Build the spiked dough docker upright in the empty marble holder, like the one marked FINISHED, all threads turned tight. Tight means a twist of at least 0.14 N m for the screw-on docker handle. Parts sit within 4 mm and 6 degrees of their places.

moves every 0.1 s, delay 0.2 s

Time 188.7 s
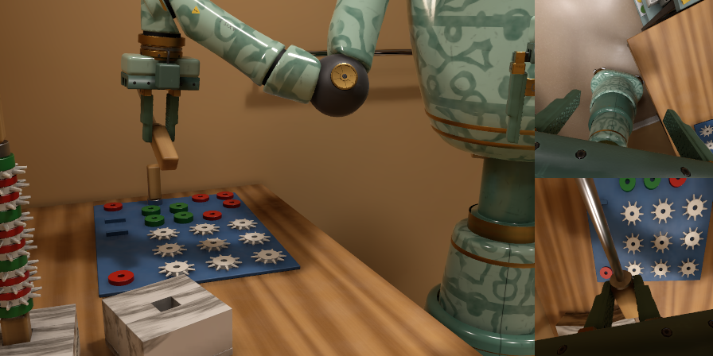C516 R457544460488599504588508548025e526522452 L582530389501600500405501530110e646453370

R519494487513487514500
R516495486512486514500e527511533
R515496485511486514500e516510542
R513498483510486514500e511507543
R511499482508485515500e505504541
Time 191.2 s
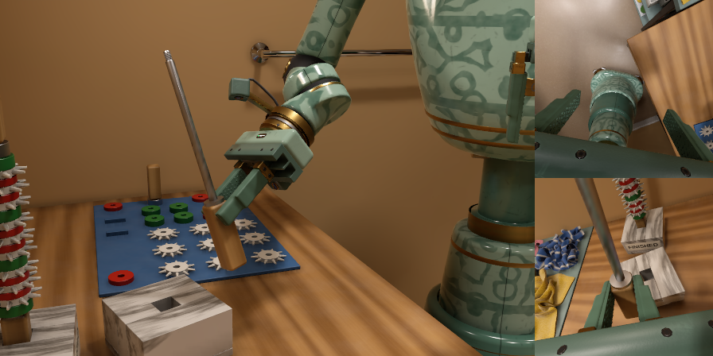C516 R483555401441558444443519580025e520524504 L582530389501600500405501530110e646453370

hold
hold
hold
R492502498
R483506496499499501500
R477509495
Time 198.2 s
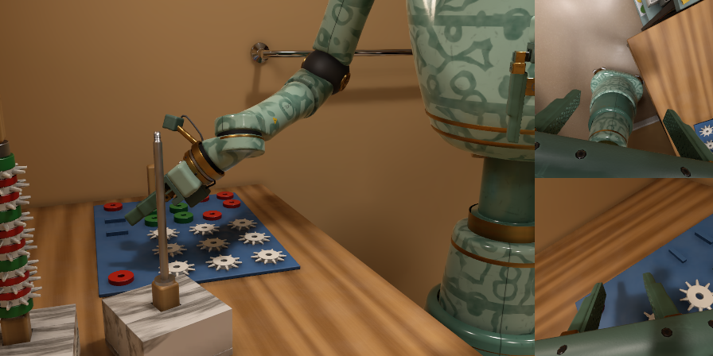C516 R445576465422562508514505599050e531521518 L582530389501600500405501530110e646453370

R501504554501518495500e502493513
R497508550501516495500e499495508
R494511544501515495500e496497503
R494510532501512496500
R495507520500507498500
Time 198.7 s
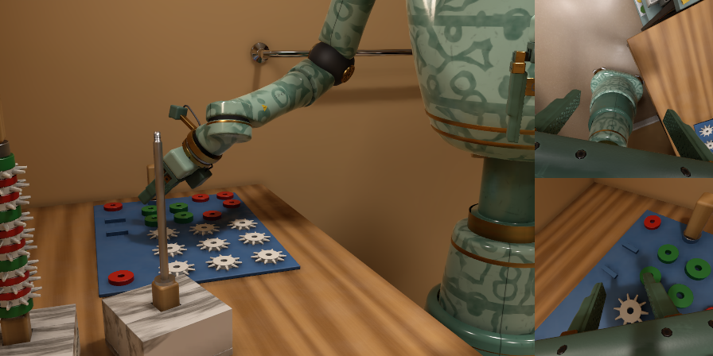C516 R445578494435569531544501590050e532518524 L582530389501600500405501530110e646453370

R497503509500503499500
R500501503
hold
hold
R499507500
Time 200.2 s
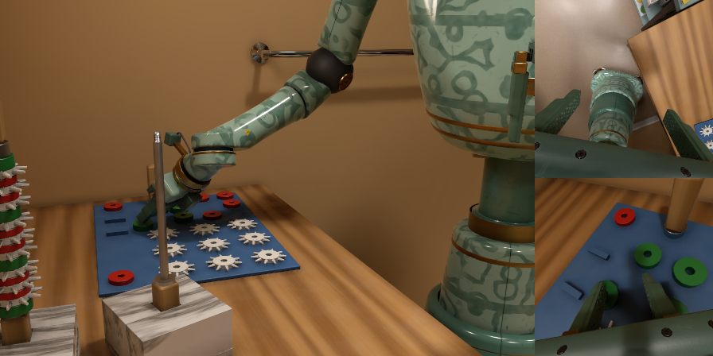C516 R441592501438569537553502585017e531522517 L582530389501600500405501530110e646453370

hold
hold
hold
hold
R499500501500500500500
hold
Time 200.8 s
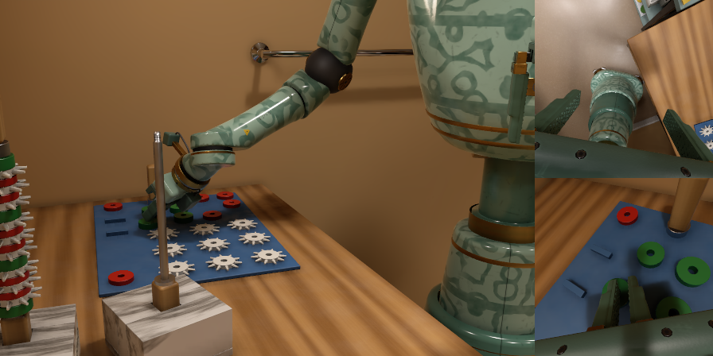C516 R442592501438569537552501585013e530522517 L582530389501600500405501530110e646453370

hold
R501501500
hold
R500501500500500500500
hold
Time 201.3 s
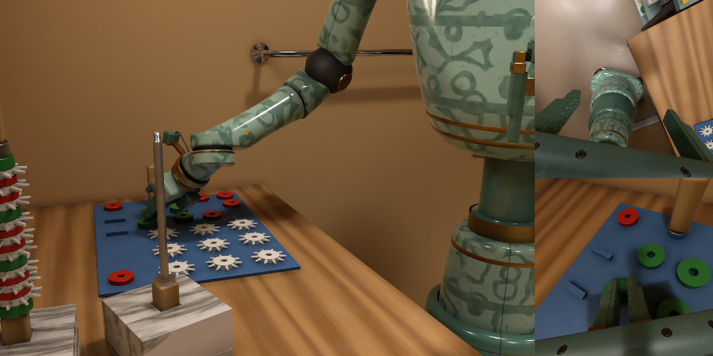C516 R441591501438569537552502585011e530522517 L582530389501600500405501530110e646453370

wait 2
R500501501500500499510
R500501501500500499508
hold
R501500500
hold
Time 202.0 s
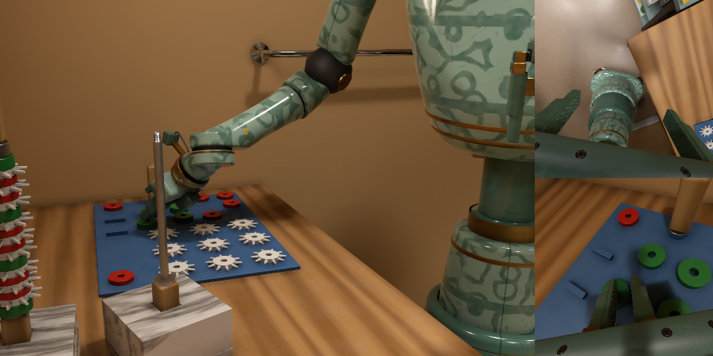C516 R441591501438569537552502585019e530522517 L582530389501600500405501530110e646453370

R502500502500500499500
R504500504500501498530
R502495502
R499489498501501499500
R497485496
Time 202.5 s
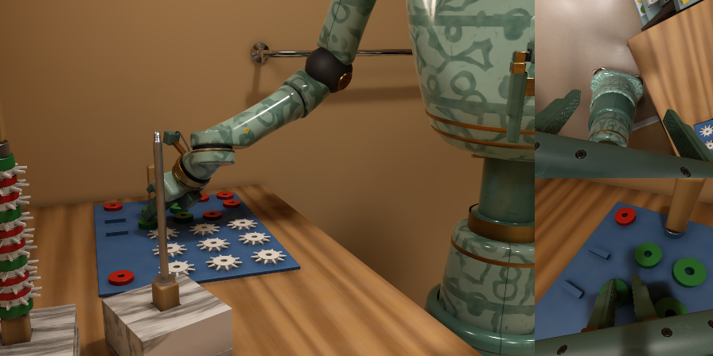C516 R442591502439570537553500585037e531522518 L582530389501600500405501530110e646453370

R496485494500500499500
R496488495
R497491497500500499500
R498495498
hold
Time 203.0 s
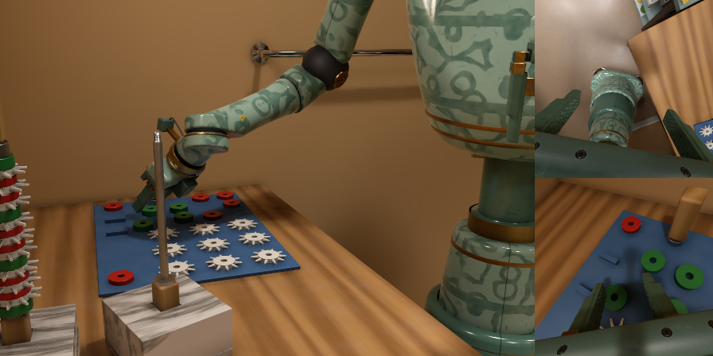C516 R440584499441571538553499585049e529520519 L582530389501600500405501530110e646453370

hold
hold
R498500496
R496502491500500501500
R495508490
R497515492
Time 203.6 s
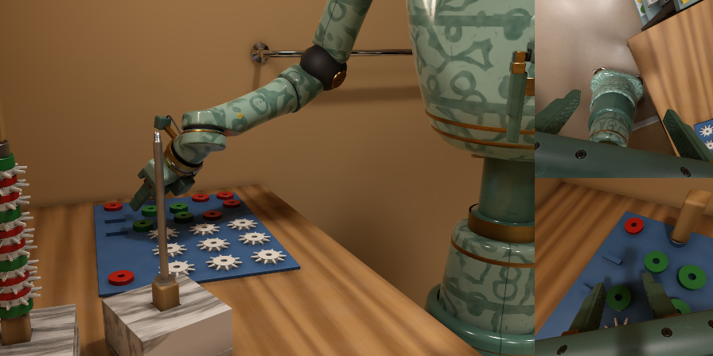C516 R439584498441571538553499585049e528521518 L582530389501600500405501530110e646453370

R498517496e496503490
R500517499e497502493
R501513500
R501508500
R501504500499500500500
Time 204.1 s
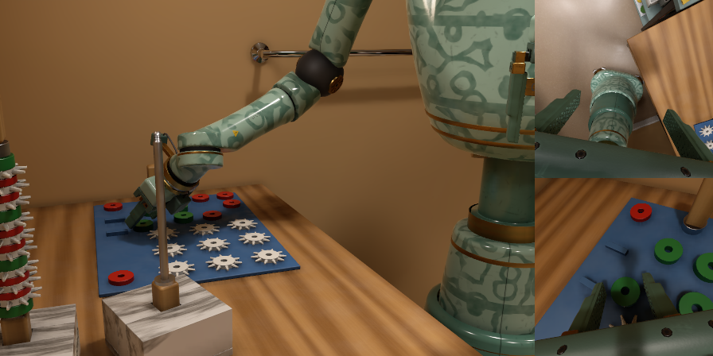C516 R438592495440571538553499585049e526523513 L582530389501600500405501530110e646453370

R500502500499500500460
R500501500500500500460
R500501501500500500460
R500500501500500500490
R500500501500500500490
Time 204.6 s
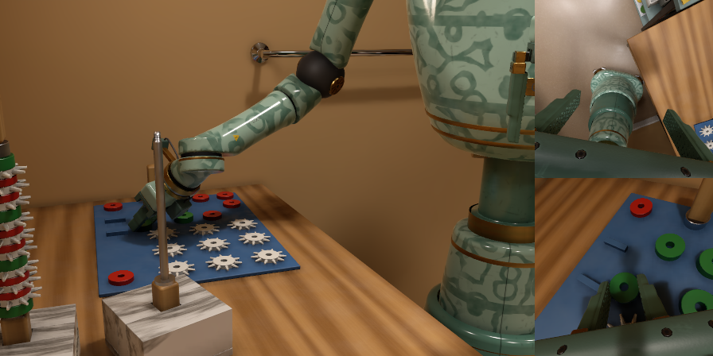C516 R438593495440571538553500585035e526523511 L582530389501600500405501530110e646453370

R500500500500500500490
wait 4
R500495499
R501488497
R502479488500497500500
R502474477500494500500
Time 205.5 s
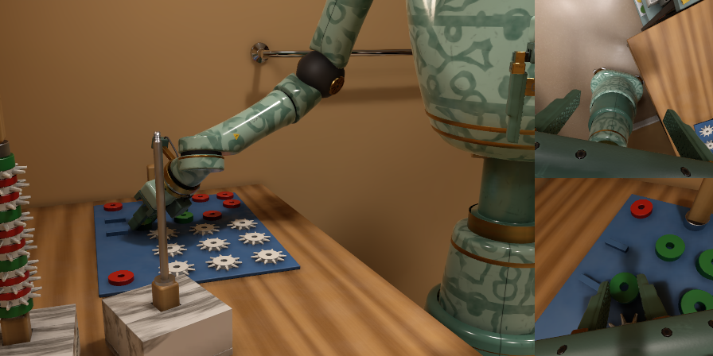C516 R438591495440571537553500585035e526523512 L582530389501600500405501530110e646453370

R502472466500492500500e495497503
R503473458500490500500
R503473453500488500500
R503474452500488500500
R503474452500488500500e487500490
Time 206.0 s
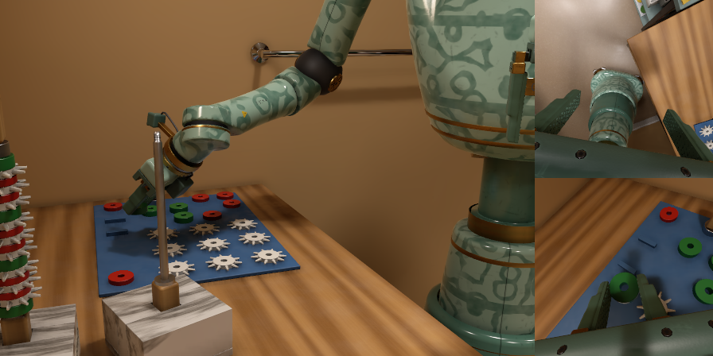C516 R440576475434571527538500593035e524522513 L582530389501600500405501530110e646453370

R503474452500488500500e485499490
R504474453499488500500e485499487
R506474455499488500500e486499486
R511475458500488500500
R516475461500489500500
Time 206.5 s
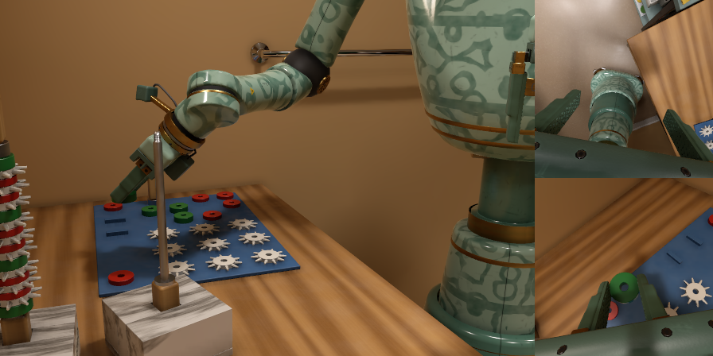C516 R442562449430571512516500599035e517522506 L582530389501600500405501530110e646453370

R524475464499489499500
R530475467500488499500e494499493
R533474467500488500500e493499492
R533474467500488500500e493500488
R533474466499488500500e493500484
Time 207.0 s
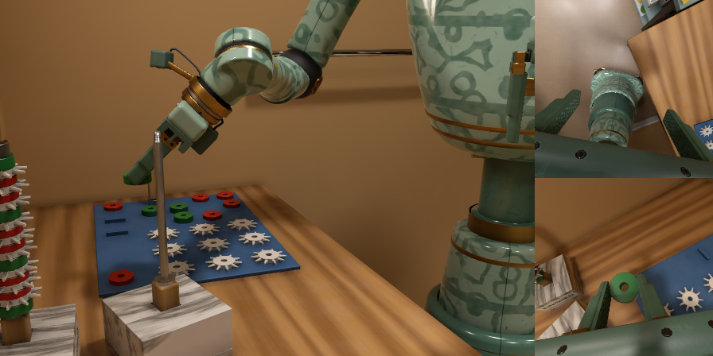C516 R454550431429571498496500600035e514522502 L582530389501600500405501530110e646453370

R533474467499488500500
R534473467500488500500
R533473467500489499500
R528471469500491499500
R522471473500494500500e488494468
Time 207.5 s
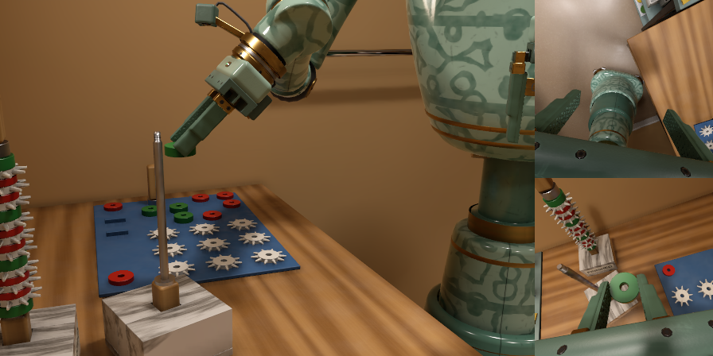C516 R474534411432571481472500596035e510522489 L582530389501600500405501530110e646453370

R514476481500497500500e488493474
R507484489e492495482
R502492495
R500497499
hold
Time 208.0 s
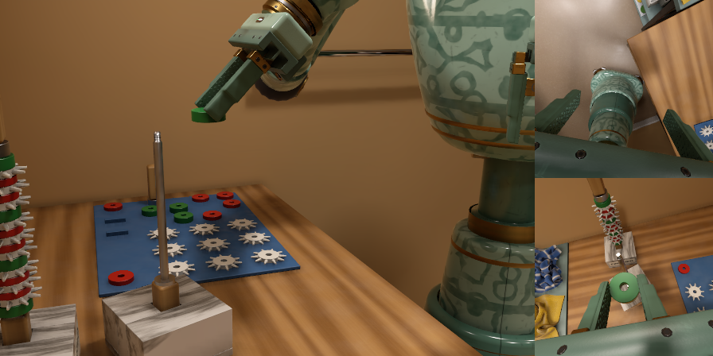C516 R481523402433571477467500594035e505520477 L582530389501600500405501530110e646453370

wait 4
R500500501
hold
hold
hold
R495499498
R488499496
R480498493499499500500
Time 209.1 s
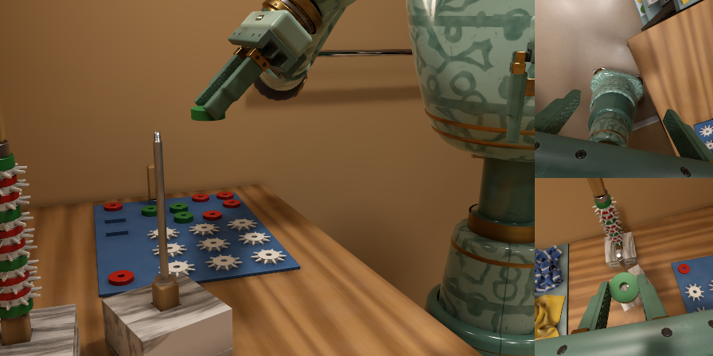C516 R481523402433571477467500594035e505520477 L582530389501600500405501530110e646453370

R475498491
R477499491
R483501493
R491503496
R497503499
